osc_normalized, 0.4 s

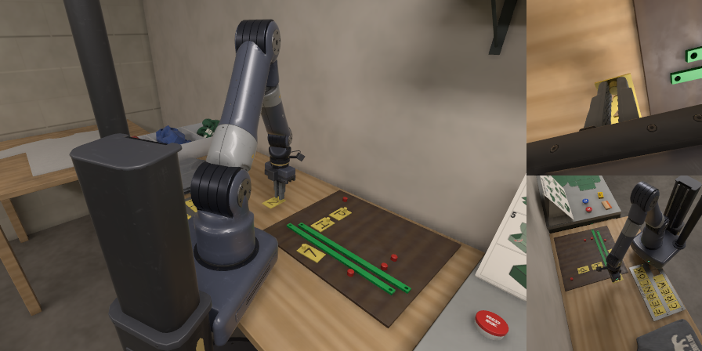R 441 16 80, -1 -1 -100, -37 -93 1, 11. Base. Camera -420 -342 625, 80 40 -45, 44 -90 -1

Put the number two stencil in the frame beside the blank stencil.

[-0.167, 0.516, -0.001, -0.010, -0.004, -0.059, 0.88, 0.000, 0.000, 0.000]
